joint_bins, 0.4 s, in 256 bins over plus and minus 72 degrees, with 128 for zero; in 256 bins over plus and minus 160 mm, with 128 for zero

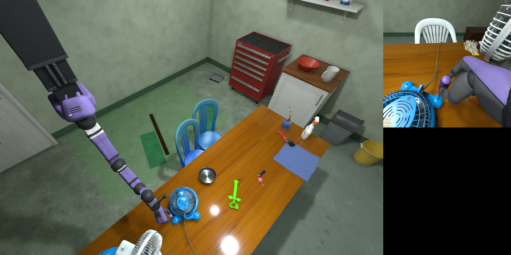R joints -3 21 81 -2 -62 49, 631 79 960, 16 47 -87, 84 -52 -13, 1, tips 15 31 121, 16 63 122, 7 32 70, -8 28 64, -17 31 56. Torso joints 409. Base. Camera 967 -40 2238, -48 44 -76, 68 73 0

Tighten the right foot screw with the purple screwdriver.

116 132 125 171 127 114 0 128 128 128 128 128 128 128 128 128 128 128 128 128 128 128 128 128 128 128
